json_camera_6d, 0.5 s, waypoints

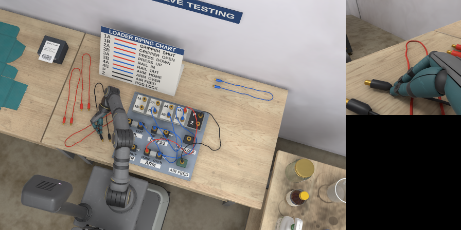R -372 84 2011, 15 87 47, -97 21 -8, 0, tips 16 35 106, 15 47 107, 5 37 53. Base. Camera 1957, 2 -29 -96
{"arm": {"position": [-0.372, 0.084, 2.011], "rotation": [0.171, 0.444, -0.879, -0.974, 0.213, -0.082], "gripper": 0.000, "thumb": [0.016, 0.035, 0.106], "index": [0.015, 0.047, 0.107], "middle": [0.005, 0.037, 0.053]}, "base": [0.000, 0.000, 0.000]}

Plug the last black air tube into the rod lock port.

{"arm": {"position": [-0.372, 0.083, 2.009], "rotation": [0.172, 0.447, -0.878, -0.973, 0.215, -0.082], "gripper": 0.000, "thumb": [0.013, 0.050, 0.101], "index": [0.016, 0.032, 0.102], "middle": [0.005, 0.037, 0.053]}, "base": [0.000, 0.000, 0.000]}
